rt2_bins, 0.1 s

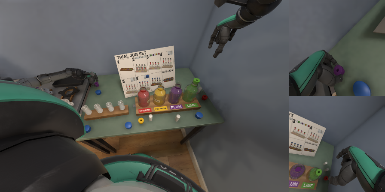R 604 -58 362, 1 0 -100, 96 28 0, 43, tips 15 7 124, 15 86 126, 6 44 74, -10 40 66, -22 40 59. L 452 646 28, 1 1 -100, -94 -34 -1, 16, tips 15 -24 124, 15 -66 125, 6 -44 72, -10 -41 65, -22 -39 58. Base. Head 25 48. Camera 99 34 568, 56 28 -78, 42 -91 -3

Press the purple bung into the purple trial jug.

0 128 128 128 128 128 128 139 128 128 128 128 128 128 128 128 128 128 128 128 128 128 128 123 113 137 128 128 124 255 128 126 127 128 130 127 128 128 127 128 128 127 128 128 127 128 128 128 128 128
